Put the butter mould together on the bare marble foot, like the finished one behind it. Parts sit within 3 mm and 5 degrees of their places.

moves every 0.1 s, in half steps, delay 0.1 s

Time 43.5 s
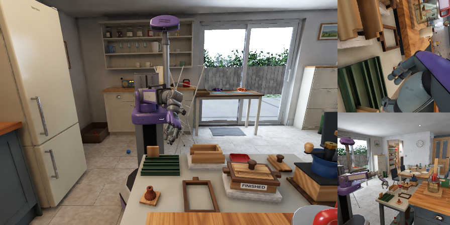C516 R495588430452586482535500406033t515524622i524571623m506571623r491532578l482532570e496546487

R432500508500540500500
R433502508500540500500
R434502506500540500500
R442508506500534500500
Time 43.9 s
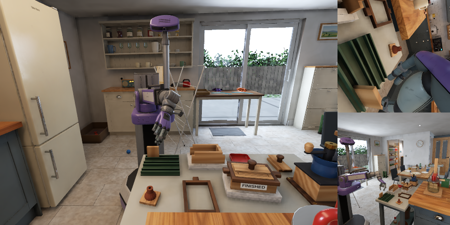C516 R483589432449586495509500400033t514524622i524571623m506571623r491532578l482532570e492547485

R463522503500522500500
R481528503
R494520501
hold
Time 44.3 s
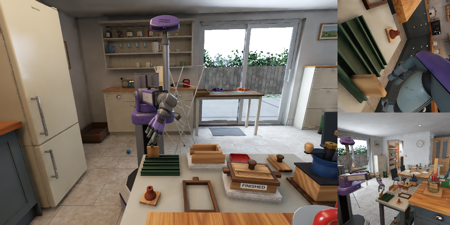C516 R478593433449586500499500400033t515524622i524571623m506571623r491532578l482532570e491550483

hold
R500514502502502500500t500501500i500497500
R500530502t500505500i500493500m500496500
R500540502i500493500
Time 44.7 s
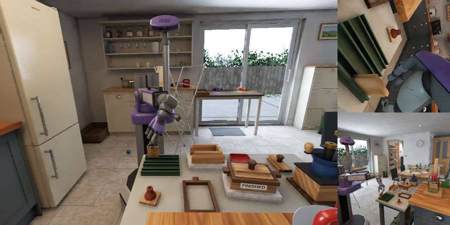C516 R478596433449586502498501400030t515525622i524568623m506571623r491532578l482532570e491552483

R500538502t500505500i500492499m500496500
R498528502t500505500i500493499m500496500
R498516502t500504500m500496500
Rt500505500m500496500
